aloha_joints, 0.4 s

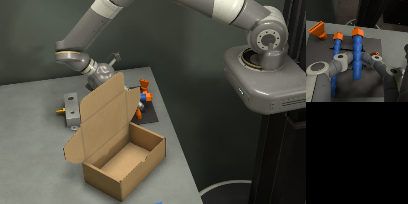R joints 20 58 -2 82 -37 100 -138, 459 -193 57, -69 12 -72, 6 99 11, 16, tips 0 -20 175, 30 106 170, 0 19 177, -30 107 170. Torso joints 850. Base. Camera 718 1133 1040, -20 -77 -60, -96 26 -2
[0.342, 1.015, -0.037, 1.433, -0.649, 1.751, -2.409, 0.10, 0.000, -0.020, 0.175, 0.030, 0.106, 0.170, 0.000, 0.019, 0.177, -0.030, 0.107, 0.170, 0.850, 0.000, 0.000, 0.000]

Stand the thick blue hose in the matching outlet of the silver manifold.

[0.441, 0.982, -0.028, 1.323, -0.640, 1.712, -2.510, 0.00, 0.000, 0.000, 0.167, 0.030, 0.098, 0.175, 0.000, -0.011, 0.163, -0.030, 0.097, 0.175, 0.850, 0.000, 0.000, 0.000]
